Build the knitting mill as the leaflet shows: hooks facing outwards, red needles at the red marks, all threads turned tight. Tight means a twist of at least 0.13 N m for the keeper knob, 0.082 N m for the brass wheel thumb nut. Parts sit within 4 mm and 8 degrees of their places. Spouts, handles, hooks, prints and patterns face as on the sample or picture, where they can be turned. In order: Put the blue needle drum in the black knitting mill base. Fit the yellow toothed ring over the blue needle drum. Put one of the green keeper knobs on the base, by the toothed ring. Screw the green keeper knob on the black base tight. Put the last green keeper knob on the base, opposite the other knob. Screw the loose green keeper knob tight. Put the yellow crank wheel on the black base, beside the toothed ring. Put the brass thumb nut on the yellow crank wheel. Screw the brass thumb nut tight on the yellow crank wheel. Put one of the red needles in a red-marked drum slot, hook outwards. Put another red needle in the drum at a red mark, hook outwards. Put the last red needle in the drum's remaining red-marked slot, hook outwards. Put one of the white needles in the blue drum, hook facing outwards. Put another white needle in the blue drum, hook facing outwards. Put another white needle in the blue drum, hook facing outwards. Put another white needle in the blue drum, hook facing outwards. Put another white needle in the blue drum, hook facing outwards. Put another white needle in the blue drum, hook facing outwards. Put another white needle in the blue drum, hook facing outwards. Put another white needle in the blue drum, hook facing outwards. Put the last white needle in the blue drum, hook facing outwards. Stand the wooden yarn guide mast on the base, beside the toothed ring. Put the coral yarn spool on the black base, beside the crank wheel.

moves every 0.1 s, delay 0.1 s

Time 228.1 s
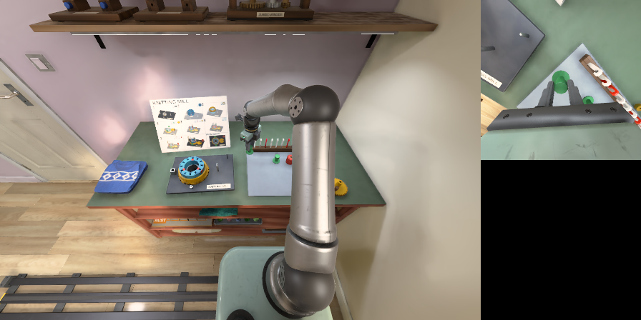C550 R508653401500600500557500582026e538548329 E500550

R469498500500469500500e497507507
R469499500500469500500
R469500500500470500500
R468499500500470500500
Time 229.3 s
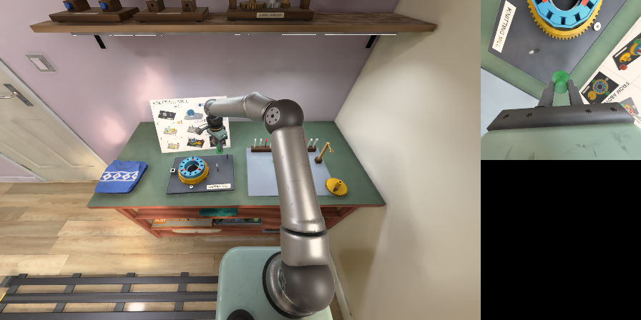C550 R467652401500600500427500569026e526561338 E500550

R469499500500469500500
R469499500500469500500
R469499500500469501500
R469499500500469501500
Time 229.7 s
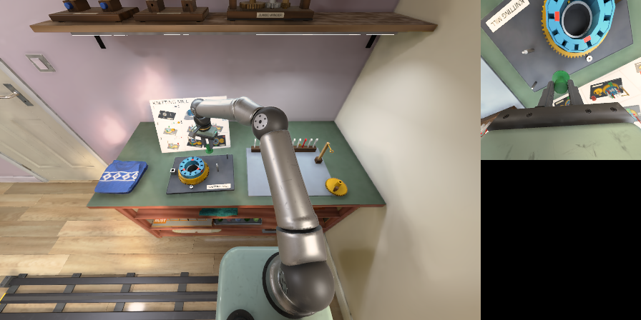C550 R453651401500600500404500528026e518568341 E500550

R469499500500469500500
R468501500500470500500
R469508500501470500500
R473517500501473500500
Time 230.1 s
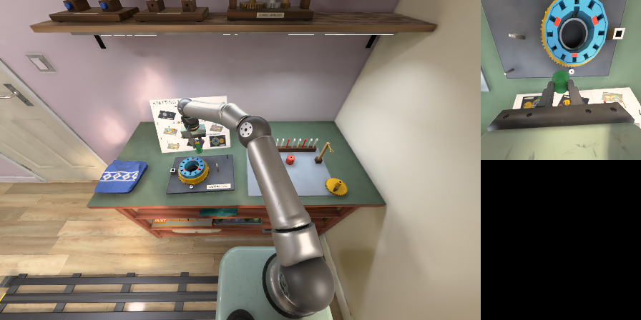C550 R439651401500600500402500481026e508577342 E500550

R483522500500483500500
R493521500500492500500
R498513500
hold
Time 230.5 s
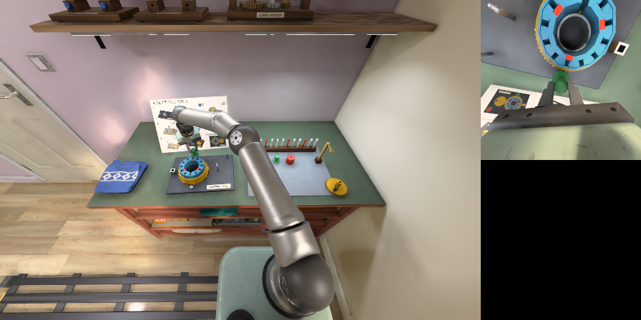C550 R433660401500600500409500459026e501585343 E500550

R500500500
hold
hold
hold
R500504501
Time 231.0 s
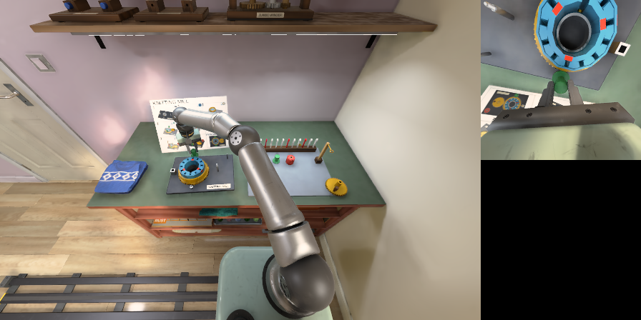C550 R433661401500600500409500460026e501586343 E500550

R499509501
R499511500
R500509500
R500506500
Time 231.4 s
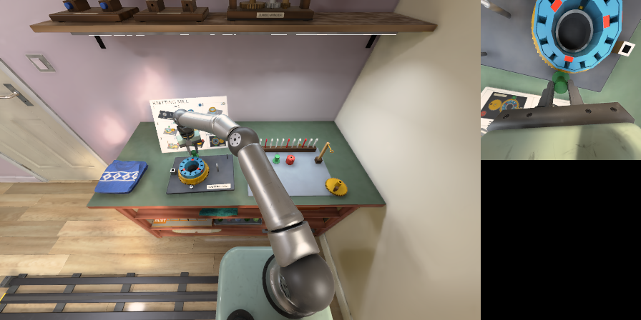C550 R433664401500600500409500460026e500587343 E500550

R500502500
hold
hold
R499501501500521500500e500503500
R499501501500543500500
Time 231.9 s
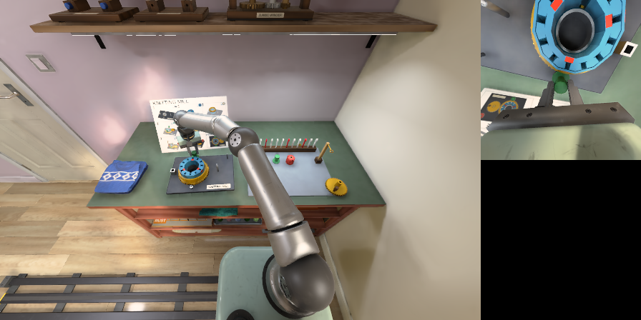C550 R433665401500600500409500460026e500588344 E500550

R499501501500551501500
R499501501500553501500
R499501501500554500500
R499501501500553500500
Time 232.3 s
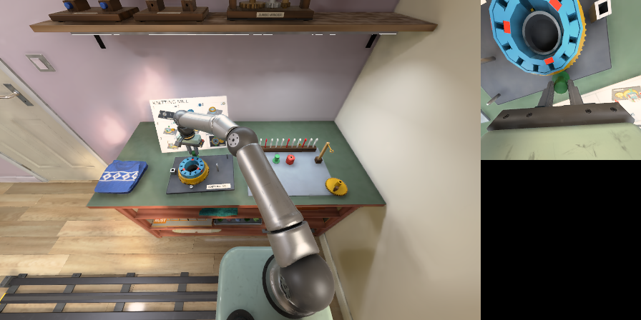C550 R433664401500600500404500529026e499586343 E500550

R499501501501553501500
R499501501501554500500
R499501501500554500500
R499501502501554500500
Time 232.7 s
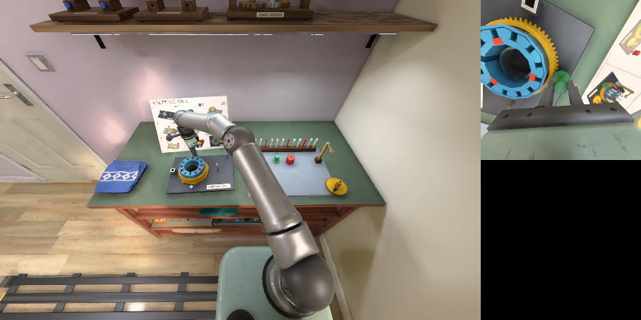C550 R433665401500600500455500589026e496584341 E500550

R499501502501553500500e496498497
R499501502501553500500
R500501502501554500500
R500501502501554500500
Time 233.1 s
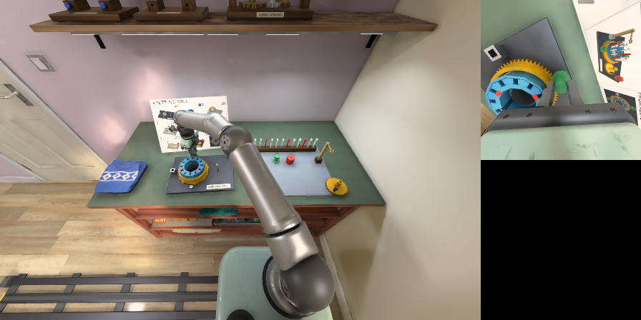C550 R433664401500600500533500594026e494583339 E500550

R500501502501553500500
R500501502501553500500
R500501502500554500500
R500501502500554500500
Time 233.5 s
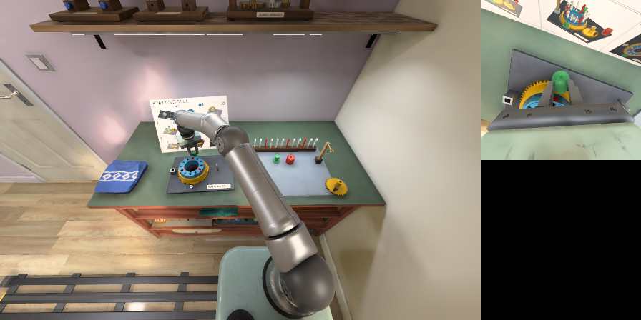C550 R433665401500600500591500541026e491581337 E500550

R500501501500554499500
R500501501500553499500
R500501501500553499500
R500501501500554499500e495500496
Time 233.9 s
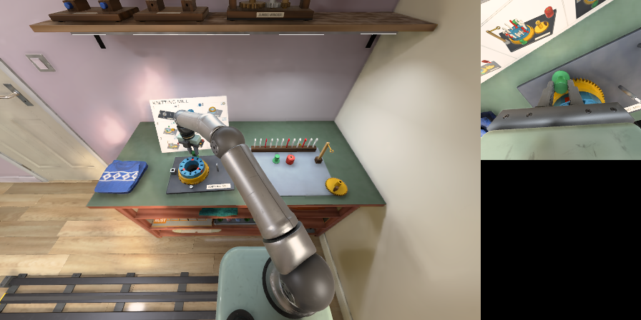C550 R433665401500600500592500462026e488580335 E500550

R500501501500554499500
R500501501500553499500
R500501501500551499500
R500501501500546499500
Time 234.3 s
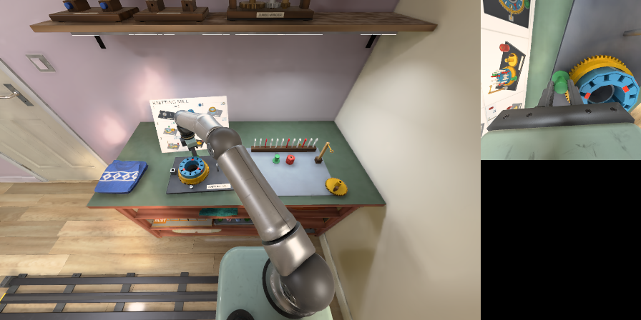C550 R433665401500600500536500407026e486579333 E500550

R500501501500529500500
hold
hold
hold
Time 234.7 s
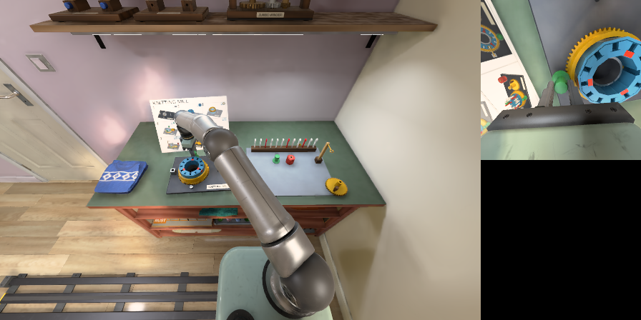C550 R433665401500600500493500400026e484579331 E500550

R500500500
hold
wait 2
R500500500500500500510
R500500500500500500507
